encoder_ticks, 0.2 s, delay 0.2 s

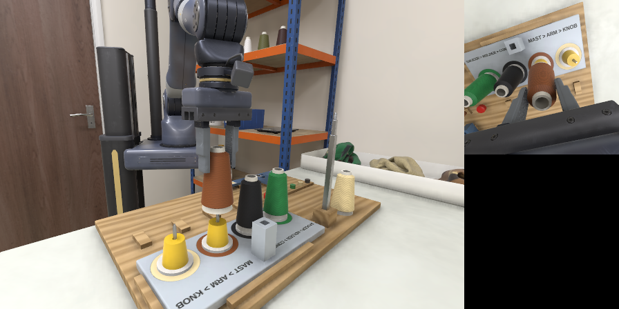R joints 78 51 58 -1 71 -21, 176 -559 190, -1 0 -100, -84 -55 1, 45. Torso joints 546. Base. Camera 150 -935 284, 13 97 -21, 99 -13 2
2936,2628,2712,2040,2854,1807,45,546,0,0,2048

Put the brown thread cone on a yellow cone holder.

2934,2655,2727,2037,2812,1810,40,546,0,0,2048
